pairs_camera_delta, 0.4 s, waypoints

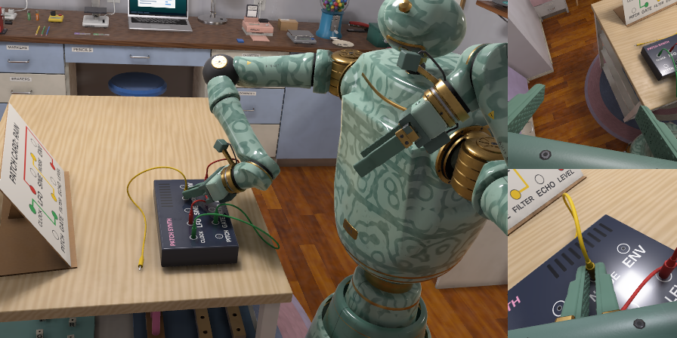R -157 58 1403, -82 26 51, 39 -41 83, 9. L 169 -14 853, -75 57 32, 26 -18 95, 110. Base. Camera 1604, 10 -87 -48

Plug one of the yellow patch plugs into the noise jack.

R: position x=-1 y=+10 z=+5 rotation rx=-0.4 ry=+0.4 rz=-1.1 grip=-8 | L: position x=-2 y=+0 z=+0 rotation rx=+0.1 ry=+0.1 rz=-0.1 | base forward=+0 left=+0 turn_left=+0.0
